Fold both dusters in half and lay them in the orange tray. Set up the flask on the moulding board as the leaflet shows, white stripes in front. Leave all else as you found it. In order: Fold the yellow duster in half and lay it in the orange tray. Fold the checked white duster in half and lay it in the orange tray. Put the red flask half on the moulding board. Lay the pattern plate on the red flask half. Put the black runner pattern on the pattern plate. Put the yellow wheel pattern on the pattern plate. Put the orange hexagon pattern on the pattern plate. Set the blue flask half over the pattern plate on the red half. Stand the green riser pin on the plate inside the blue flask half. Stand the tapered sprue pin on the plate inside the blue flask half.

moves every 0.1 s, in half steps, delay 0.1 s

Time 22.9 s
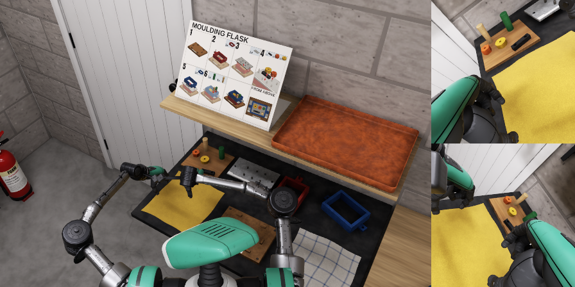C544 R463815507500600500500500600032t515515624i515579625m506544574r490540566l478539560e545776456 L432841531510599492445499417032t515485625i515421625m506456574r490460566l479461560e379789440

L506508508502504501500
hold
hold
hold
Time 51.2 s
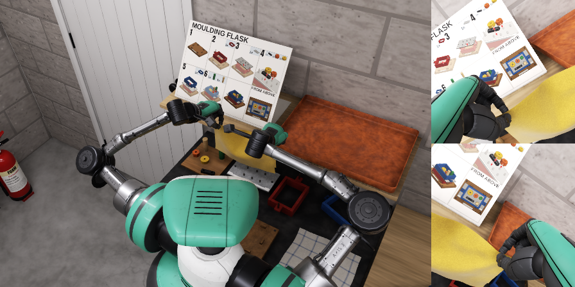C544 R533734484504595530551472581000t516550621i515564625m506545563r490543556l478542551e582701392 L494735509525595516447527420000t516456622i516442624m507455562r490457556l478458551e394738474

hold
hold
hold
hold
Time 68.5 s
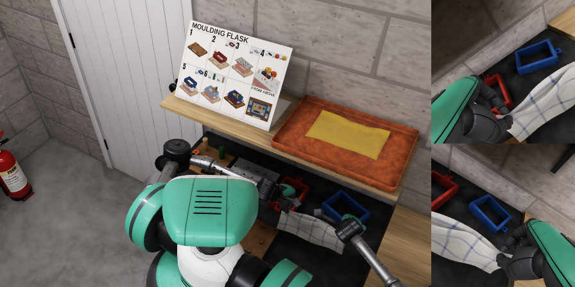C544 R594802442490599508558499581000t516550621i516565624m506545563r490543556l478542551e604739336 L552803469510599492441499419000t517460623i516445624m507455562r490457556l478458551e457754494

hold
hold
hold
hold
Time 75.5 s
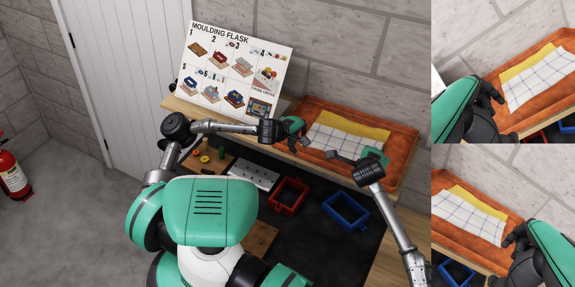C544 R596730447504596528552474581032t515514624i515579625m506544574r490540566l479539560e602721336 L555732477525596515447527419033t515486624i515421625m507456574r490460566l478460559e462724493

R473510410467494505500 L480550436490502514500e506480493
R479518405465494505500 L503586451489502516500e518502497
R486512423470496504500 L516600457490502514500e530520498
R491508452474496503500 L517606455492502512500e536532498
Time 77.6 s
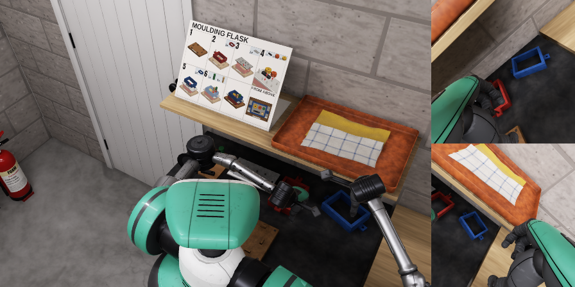C544 R591740426500600501549499587032t515514624i515579625m506544574r490540566l479539560e601729332 L557786452500600498441499420033t515486624i515421625m507456574r490460566l478460559e479747489

R499560502e513570514 L500560500e512594501
R498552499e511564511 L499554498e512584501
R500542500e511556511 L499542498e514572502
R500540500e511554511 L500540500e516570502
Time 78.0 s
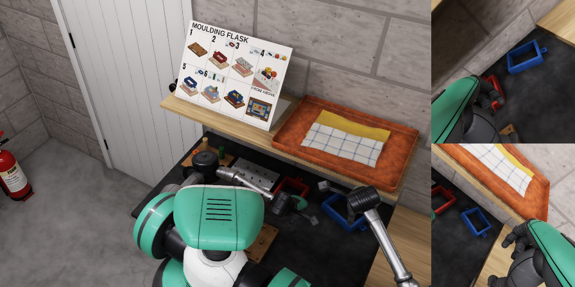C544 R591751427500600500549500587032t515514624i515579625m506544574r490540566l479539560e604743335 L557798452500600498441499420033t515486624i515421625m507456574r490460566l478460559e482766490

R500544500499500502500e511558513 L499544502e515572504
R500548500e512564516 L500548500499500502500e515574504
R500546500e512560516 L501546498e515560506
R500540500e512554516 L501540498e514544510
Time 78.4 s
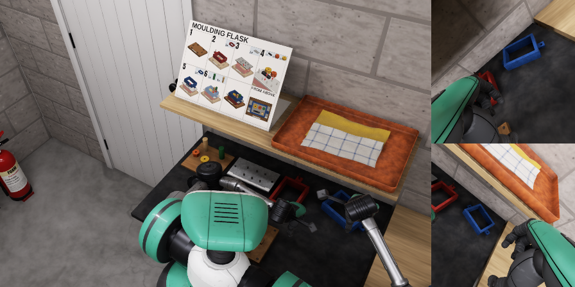C544 R591761427499600500549500587032t515514624i515579625m506544574r490540566l479539560e606755337 L557807452499600498441498420033t515486624i515421625m507456574r490460566l478460559e485781491

R498538499e512552516 L500540500e512532516
R498540499e512556518 L500540500e514530518
R498542499e513560520 L500542500e514530518
R500538500e514560523 L500538500e514526516
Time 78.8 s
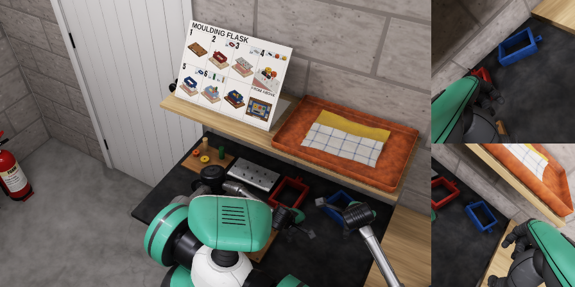C544 R591770427499600500549500587032t515514624i515579625m506544574r490540566l479539560e609769341 L557816452499600498441498420033t515486624i515421625m507456574r490460566l478460559e488790494

R499532498501500498500e514556525 L498532499501500498500e514522516
R497522497e517550530 L499520498e517520515
R495508496e511534526 L499508498e514510508
Re506514514 L498498499502500501500
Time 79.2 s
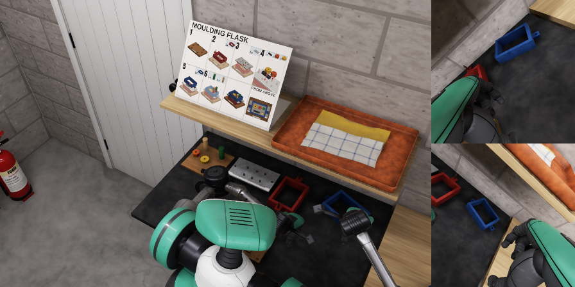C544 R591775426500600500549500587032t515514624i515579625m506544574r490540566l479539560e612778345 L557821451500600498440499420033t515486624i515421625m507456574r490460566l478460559e490794497

R499496498 L498496499
R499500498500500500500 L499502498500500500500
hold
hold
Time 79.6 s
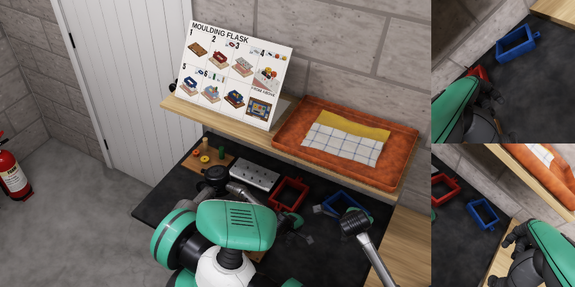C544 R591774426500600501549499587032t515514624i515579625m506544574r490540566l479539560e612779347 L557821451500600499441500420033t515486624i515421625m507456574r490460566l478460559e491794497

Lt500500501i500499500
Lt500510502i501487499m499498509r500500503l501501501
Lt497528498i502469493m498482529r499495523l501503510
Lt500541488i505460487m497443540r496466546l498487537
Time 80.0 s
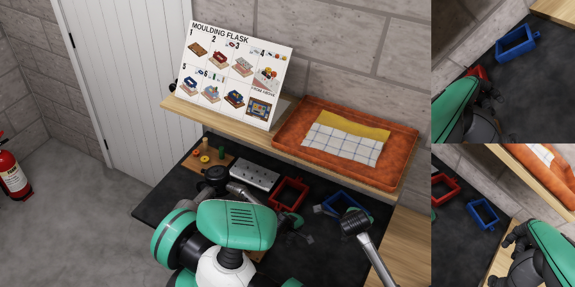C544 R591774426500600501549499587032t515514624i515579625m506544574r490540566l479539560e612779347 L557821452500600499441499420042t515491625i515413625m506456579r490460568l479461560e491794497

Lt500538482i505465484m498420524r495426540l493446543
Lt499525484i504478487m500436506r497417516l490417517
Lt501511491m500467494r501442495l491427488
Lt501504496i501496497m500487495r503481493l497462478
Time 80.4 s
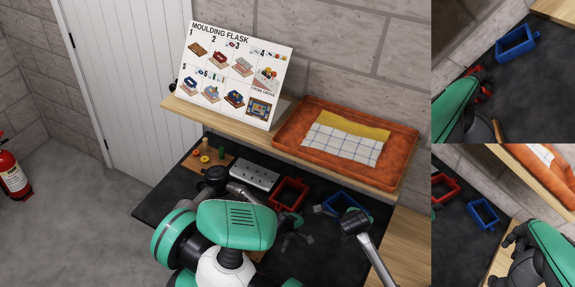C544 R591774426500600501549499587032t515514624i515579625m506544574r490540566l479539560e612779347 L557821452500600499441499420096t513534609i520373609m504378612r486384612l471397602e491794497

Lm500493497r502492495
L499500504500504500500t501500499m500498499r500498499l501499498
L501502519500512500500t500496502i500502501m500502501e473488515
L502506536500522500500t500498501i500501501m501500500e451488526
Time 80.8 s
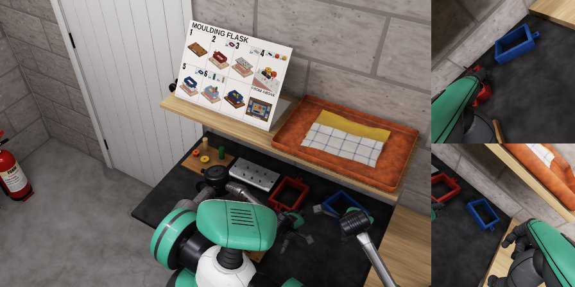C544 R591774426500600501549499587032t515514624i515579625m506544574r490540566l479539560e612779347 L557821452500600499439499421096t515536606i521371607m504371609r488371606l470377586e491794497

L503510549500532500500t500496503i500502502m500501501
L503512557500538500500t500494505i500504503m500502501
L504512561501540498500t500490507i500506504m500503502
L504512561501540498500t500503498i500499499m500499500
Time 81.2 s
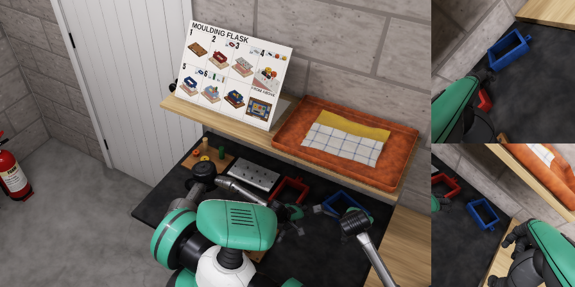C544 R591775426500600501549499587032t515514624i515579625m506544574r490540566l479539560e612779347 L558823462500600499423499436096t515530611i521374610m504373610r487372607l470377586e479793503

L504512559501540498500t500505497i500498499m500499500
L504512559500540500500
L502514561500540500500
L504512561501540498500
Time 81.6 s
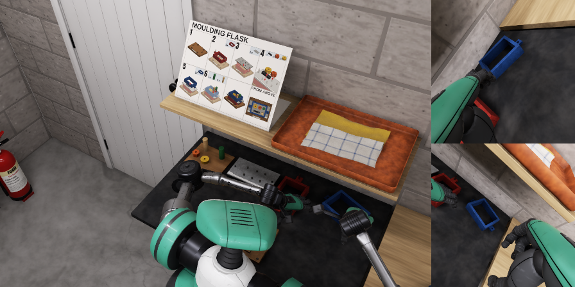C544 R591775426500600501549499587032t515514624i515579625m506544574r490540566l479539560e612779347 L559826475500600499407499464096t515533609i521373609m504372610r487372607l470377586e462795506

L504512561501540498500
L504514559500540500500e466500501
L504514559500540500500
L504514559500540500500
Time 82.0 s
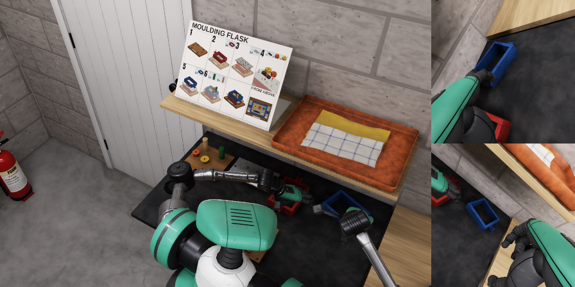C544 R591775426500600501549499587032t515514624i515579625m506544574r490540566l479539560e612779347 L560829487500600499400500491096t515534609i521373609m504372610r487372607l470377586e455796506

L502514559501540498500
L502514559501540498500
L502514559500540500500
L505514557500540500500
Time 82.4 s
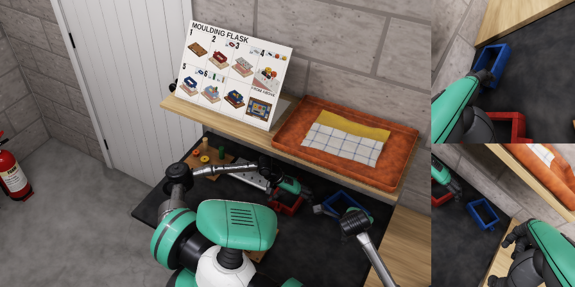C544 R591775426500600501549499587032t515514624i515579625m506544574r490540566l479539560e612779347 L561831499500600499402500519096t515534609i521373609m504372610r487372607l470377586e455798506

L505514557502540501500
L505516557502540501500
L504514559502540499500
L503514555501538498500
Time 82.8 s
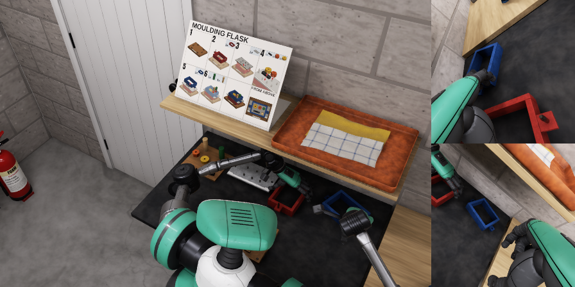C544 R591775426500600501549499587032t515514624i515579625m506544574r490540566l479539560e612779347 L562834511500600499411500545096t515534609i521373609m504372610r487372607l470377586e462799505

L503510542500532500500
L502506530500522500500
hold
hold
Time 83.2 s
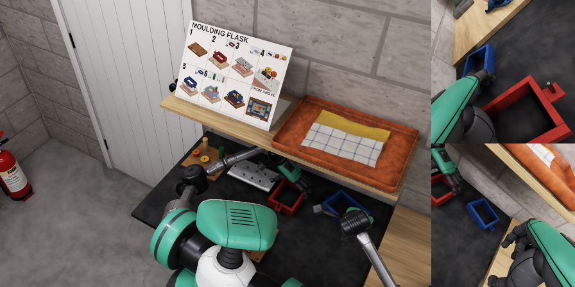C544 R591775426500600501549499587032t515514624i515579625m506544574r490540566l479539560e612779347 L563836518500600498419501559096t515534609i521373609m504372610r487372607l470377586e468799504

hold
L498516501502500501500
L498532501504500501500
L498540501
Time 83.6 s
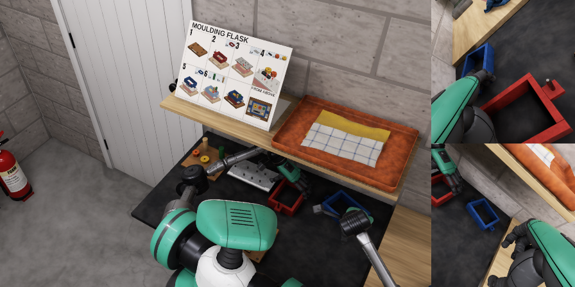C544 R591775426500600501549499587032t515514624i515579625m506544574r490540566l479539560e612779347 L562838518500600499419500559096t515534609i521373609m504372610r487372607l470377586e469800504

L500534500e494508498
L500522500
hold
hold
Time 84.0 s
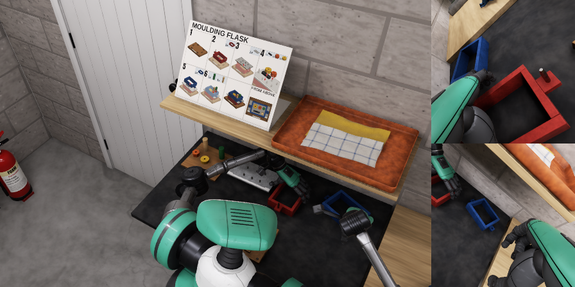C544 R591775426500600501549499587032t515514624i515579625m506544574r490540566l479539560e612779347 L562844518500600500419500559096t515534609i521373609m504372610r487372607l470377586e468802504

hold
Lt500494505i500504504m500506505r500505504l501502503
Lt500489508i500510508m500511509r500511509l502506507
Lt500488508i500511509m500512509r500511509l502507508
Li500513508m500512508r500512508l502510509
Li500513508m500513507r500512507l501511509
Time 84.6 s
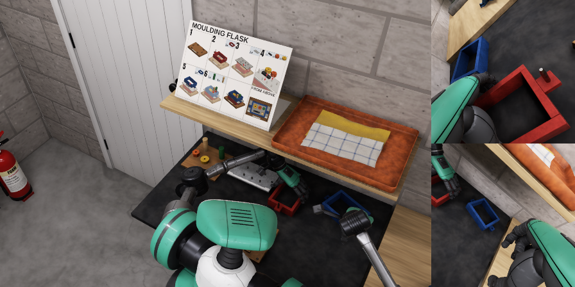C544 R591775426500600501549499587032t515514624i515579625m506544574r490540566l479539560e612779347 L562844518500600500419500559096t515524616i521382617m504383619r487382615l471383593e468802504

Lt500498502i500503502m500512505r500512505l500511508
Lt500497502i500498499m500498499r500511503l500510507
Lt500499501i500508503m500500499r500499500l500505503
Lt500501498i500509503m500501500r500501501
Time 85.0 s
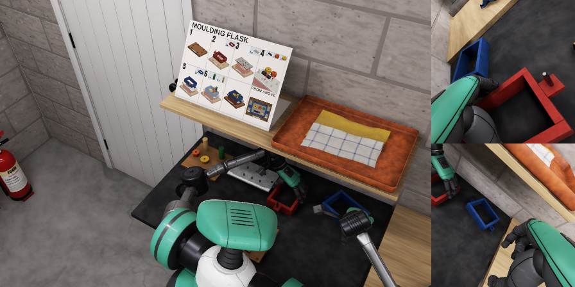C544 R591775426500600501549499587032t515514624i515579625m506544574r490540566l479539560e612779347 L563843518500600500419500559096t515521619i521387621m504392624r487393621l472395602e468801504

Lm500503501
Lt500493502i500510504m500508503r501500500l500502501
Li500508503r500502501l500502501
Li500507502
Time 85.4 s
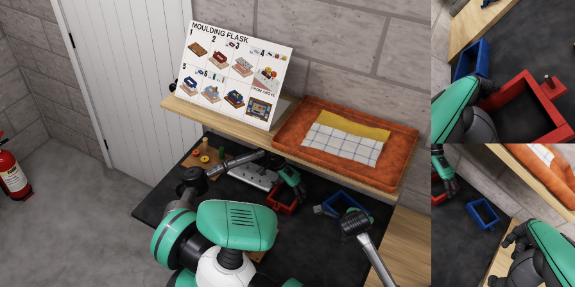C544 R591775426500600501549499587032t515514624i515579625m506544574r490540566l479539560e612779347 L563843518500600500419500559096t516522618i521392623m504395625r487393621l473401605e468801504

Lt499493502
Lt499492502m500504500r500501500
L496504499t499491503i500509503
L497494489
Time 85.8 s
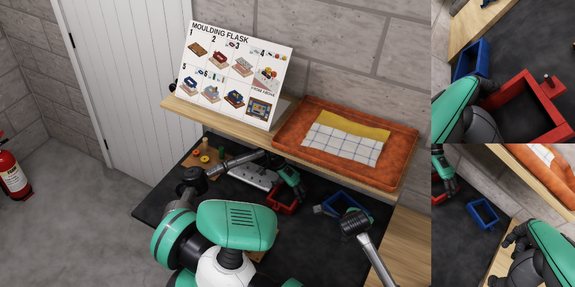C544 R591775426500600501549499587032t515514624i515579625m506544574r490540566l479539560e612779347 L562843518500600500419500559096t515520618i521391623m504395625r487395622l473403606e468801504

L495482472t500489504i500510504m500505501r500502500
L494468438
L495460407t500488503i500509503m500506501r500503501
L494458388t499488503i500509503m500508501r501505501
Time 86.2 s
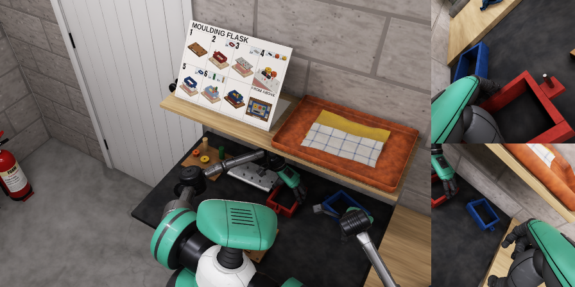C544 R591775426500600501549500587032t515514624i515579625m506544574r490540566l479539560e612779347 L561839510500600500419500559096t516517620i521393624m504393625r487394621l473403606e464801505

L492460386t500489502i500513502m500509500r500503501l499500500e476488504
L492464388t500490502i500511501m500506500r500501500l499501501e482486503
L492464388t500491502i500510501m500505500r500501500l500502501
L495476422t500508500i500495498m500502499r500504499l500502501
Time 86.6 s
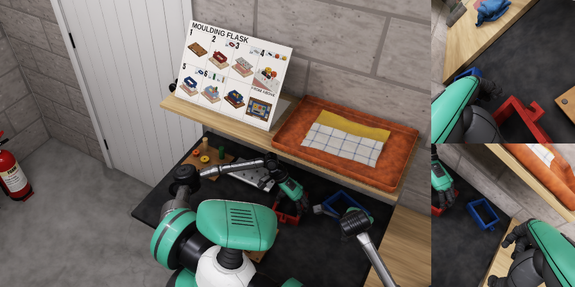C544 R591774426500600501549499587032t515514624i515579625m506544574r490540566l479539560e612779346 L560832490500600501419499559083t515504623i521409627m504404626r487398622l472405607e461799505

Lt500505500i500496498m500503499r500509499
Lt500499500r500503499
L499500502t500494500i500502499m500502500r500505500
Lt500495500
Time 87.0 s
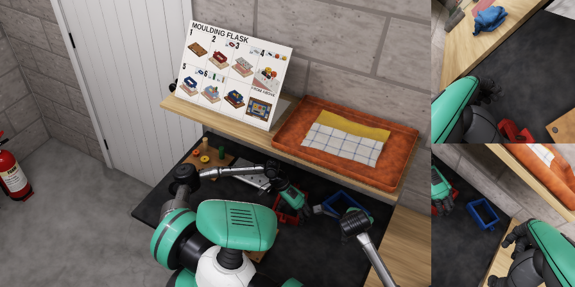C544 R591775426500600501549499587032t515514624i515579625m506544574r490540566l479539560e612779346 L559829480500600500419499559081t515504624i521407625m504408625r487405621l472407608e461798505

Li500498500m500497500r500500501l500497499
L500502515500496500500t500506500i500491500m500491500r500493500l500493497
L502504536500492500500t500511499i500489500m500486500r500487500l500490495
L502510559500488500500t500516496i500484496m500483498r500484497l500490494
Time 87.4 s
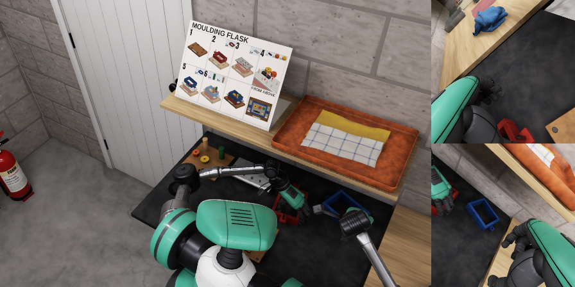C544 R591775426500600501549499587032t515514624i515579625m506544574r490540566l479539560e612779346 L559829481500600500419499558082t515502624i521405625m504405625r487404622l472404607e460799505

L502516569500486500500t500516493i500483493m500483494r500486495l500488492
L502520575501484498500t500516491i500482489m500487492r500487492l500486489
L501520577501484498500t499517489i500484489m500484488r500487491l498483486
L501518571502486499500t498512491i500489491m500488491
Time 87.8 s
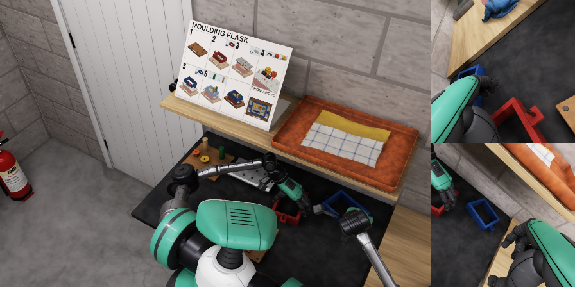C544 R591775426500600501549499587032t515514624i515579625m506544574r490540566l479539560e612779346 L560833496500600500413500549096t515524617i521382617m504384619r487384616l473389598e459800505

L500516560502488501500t500507494r500490493
L499510539500490500500m500497498l499496495
L499504518i500499499
hold
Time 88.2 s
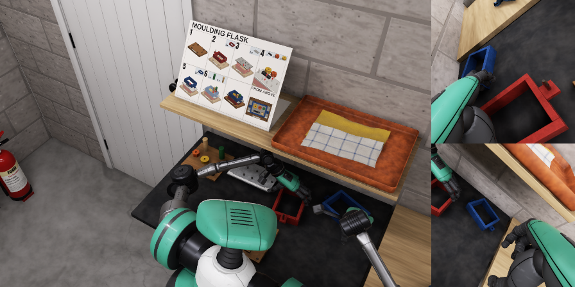C544 R591775426500600501549499587032t515514624i515579625m506544574r490540566l479539560e612779346 L560835506500600500410500543096t515533609i521374610m504373611r487374608l471379588e458800505

L500500500
hold
L500502500
L500512500
L502524499
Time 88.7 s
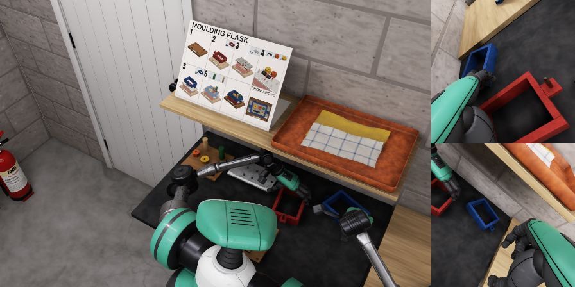C544 R591775426500600501549499587032t515514624i515579625m506544574r490540566l479539560e612779346 L560836507500600500409500542096t515534609i521373610m504373611r487372607l471380589e458801505

L502532499e498506499
L500532500
L498530501
L500526500
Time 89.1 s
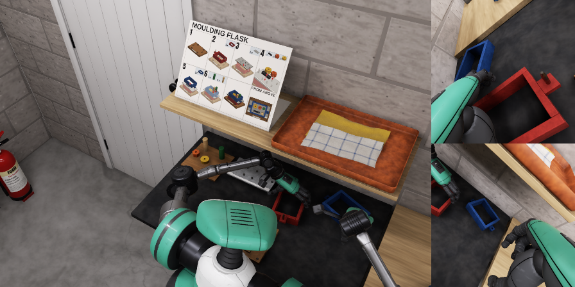C544 R591775426500600501549499587032t515514624i515579625m506544574r490540566l479539560e612779347 L560841506500600500409500542096t515534609i521373610m504373611r487372607l471380589e458802505

L501516498
hold
hold
hold
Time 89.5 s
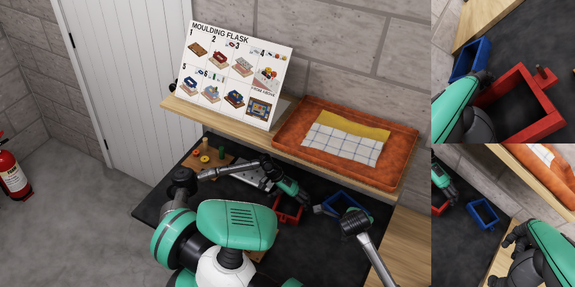C544 R591775426500600501549499587032t515514624i515579625m506544574r490540566l479539560e612779347 L561845506500600500409500542096t515534609i521373610m504373611r487372607l471380589e458803504

Lt500497503i500503503m500503503r500503503l501504504
Lt500491507i500508507m500509507r500509507l501509508
Lt500488508i500512509m500512509r500512509l501512510
Lt500490507i500513509m500513509r500513509l500511508
Lt500494504i500501500m500513508r500512508l500510506
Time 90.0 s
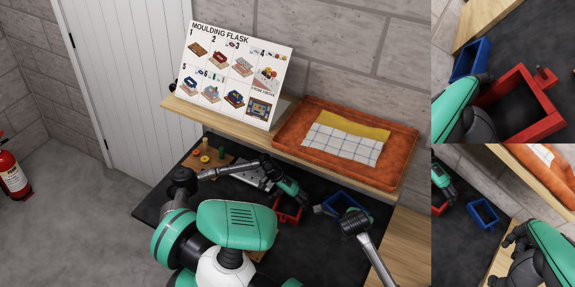C544 R591775426500600501549499587032t515514624i515579625m506544574r490540566l479539560e612779347 L561845506500600500409500542096t515523617i521382617m504384620r487383616l473395601e458803504

L498502501t500496502m500498498r500509504l500509505
Lt500497502r500498498
Lt500494503l499505503
Lt500492504
